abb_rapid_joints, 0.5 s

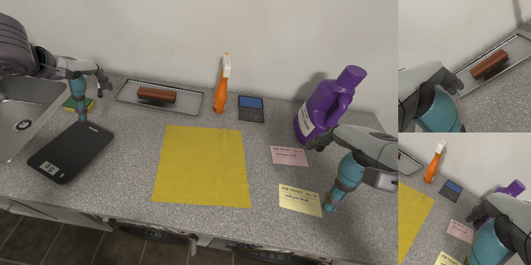R joints 23 82 31 122 78 -83 28, 576 -492 1130, 0 0 -100, 100 0 0, 119, tips 21 -14 152, 30 130 154, 6 130 155. L joints 103 44 -60 118 53 -97 62, 720 123 1068, 0 0 -100, -100 0 0, 119, tips 22 14 152, 30 -130 154, 6 -130 154. Torso joints 412. Base. Camera 354 -244 1473, 61 6 -79, 18 -98 7
T_ROB_R: MoveAbsJ [23.0,81.7,31.4,122.4,78.3,-83.1,28.0], vmax, fine, tool0;
T_ROB_R: g_MoveTo 119.0;
T_ROB_R: Set_thumb [21.3,-13.5,151.9];
T_ROB_R: Set_index [30.0,129.6,153.6];
T_ROB_R: Set_middle [5.7,130.2,154.5];
T_ROB_L: MoveAbsJ [102.8,43.7,-59.7,118.0,53.1,-96.6,61.8], vmax, fine, tool0;
T_ROB_L: g_MoveTo 119.0;
T_ROB_L: Set_thumb [21.6,13.6,151.9];
T_ROB_L: Set_index [29.9,-129.6,153.6];
T_ROB_L: Set_middle [5.8,-130.2,154.5];
Set_torso [411.6];
Set_base [0.0,0.0,0.0];

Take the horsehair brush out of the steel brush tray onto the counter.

T_ROB_L: MoveAbsJ [103.5,37.4,-61.2,108.7,49.8,-94.7,59.4], vmax, fine, tool0;
T_ROB_L: g_MoveTo 95.4;
T_ROB_L: Set_thumb [21.8,-1.2,153.1];
T_ROB_L: Set_index [29.8,-114.2,154.8];
T_ROB_L: Set_middle [5.9,-115.1,154.4];
Set_base [-0.1,0.1,0.0];
